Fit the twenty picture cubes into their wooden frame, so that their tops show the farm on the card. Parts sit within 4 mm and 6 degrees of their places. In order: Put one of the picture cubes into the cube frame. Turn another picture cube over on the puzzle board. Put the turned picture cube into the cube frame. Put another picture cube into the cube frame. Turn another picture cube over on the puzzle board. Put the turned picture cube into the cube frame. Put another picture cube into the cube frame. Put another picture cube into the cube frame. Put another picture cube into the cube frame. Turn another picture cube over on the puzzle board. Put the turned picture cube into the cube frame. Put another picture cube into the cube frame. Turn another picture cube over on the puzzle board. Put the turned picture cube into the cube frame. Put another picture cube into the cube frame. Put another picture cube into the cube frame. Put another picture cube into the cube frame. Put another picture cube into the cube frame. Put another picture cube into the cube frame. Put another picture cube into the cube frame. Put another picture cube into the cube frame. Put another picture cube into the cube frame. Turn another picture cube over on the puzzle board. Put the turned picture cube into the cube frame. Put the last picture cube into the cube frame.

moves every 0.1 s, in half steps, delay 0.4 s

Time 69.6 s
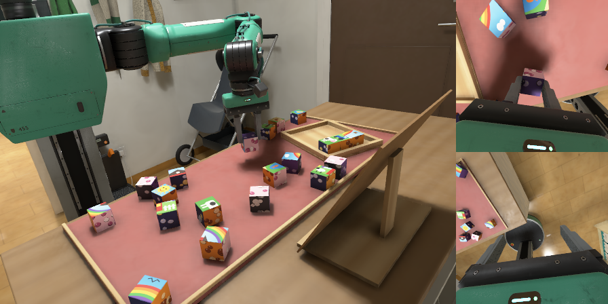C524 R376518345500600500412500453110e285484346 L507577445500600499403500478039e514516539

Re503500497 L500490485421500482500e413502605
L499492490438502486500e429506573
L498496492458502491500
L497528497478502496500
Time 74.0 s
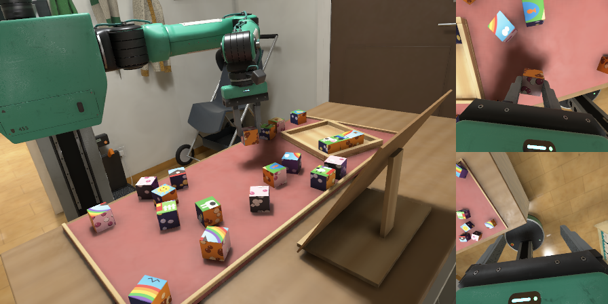C524 R376518345500600501412500453110e286485346 L508575444504598481402500478039e510516547

L498496492458500491500e456514543
L499528496478500496500e485510512
L498560501492500500509e505508495
L497564503
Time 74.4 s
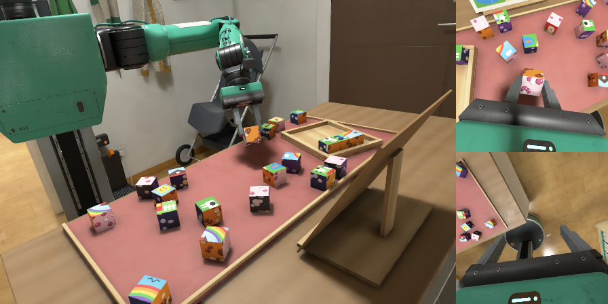C524 R376518346500600500412500453110e286485346 L509574441515575435403500477039e493518568

L497552505
L495534514
L492524523
L491520527
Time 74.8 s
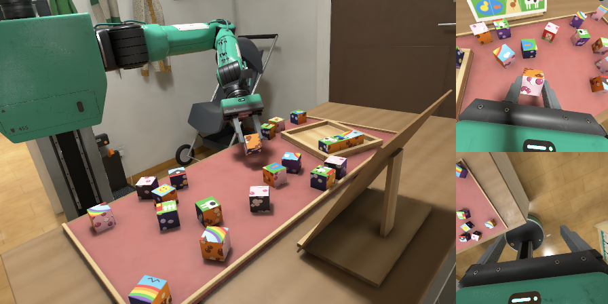C524 R376518345500600500412500453110e286485346 L509585441517568428403500477040e492520569

L492522525502500499512
L496518516
hold
hold
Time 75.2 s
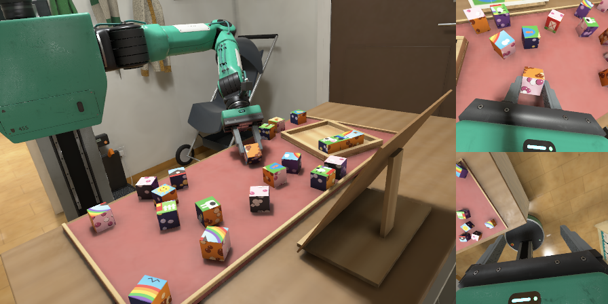C524 R376518346500600500412500453110e286484346 L508589444517567428403500477040e490520570

L499496502502500501500
L498496501513500503500
L500494500528500505500
L501494496550500509500e560490440
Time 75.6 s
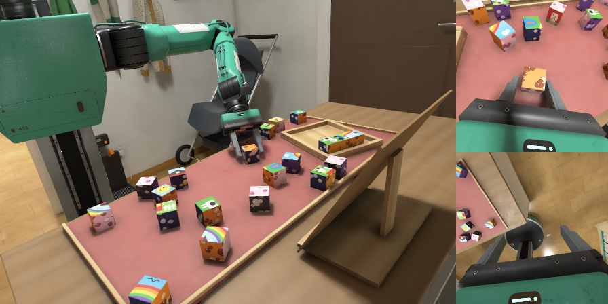C524 R376518345500600500412500453110e286485346 L508592446517568429403500477052e490520571

L501492496568500514500
L501490496577500516500
L499490498577500516500
L499488498561500512500
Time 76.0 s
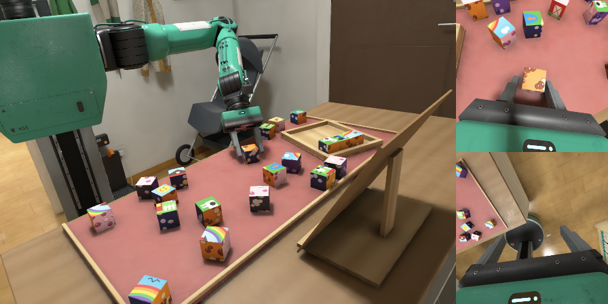C524 R376518346500600500412500453110e286484346 L508591446514581444403500477052e496517564

L498490499544500509500
L498494501
L498496501508500500500
hold
